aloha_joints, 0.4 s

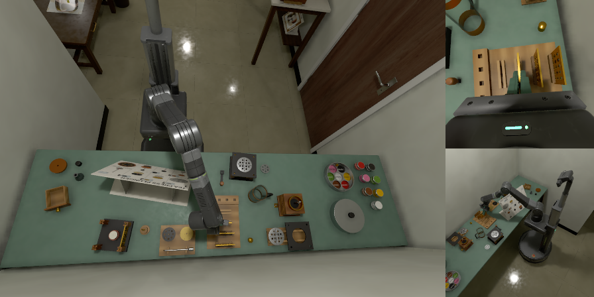R joints -23 62 58 39 51 -86, 665 316 894, 4 55 -84, 100 -6 0, 3. Torso joints 512. Base. Camera 700 159 2003, -37 15 -92, 5 99 14
[-0.395, 1.077, 1.012, 0.680, 0.890, -1.509, 0.03, 0.512, 0.000, 0.000, 0.000]

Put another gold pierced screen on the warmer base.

[-0.278, 0.972, 1.133, 0.681, 0.836, -1.449, 0.00, 0.512, 0.000, 0.000, 0.000]
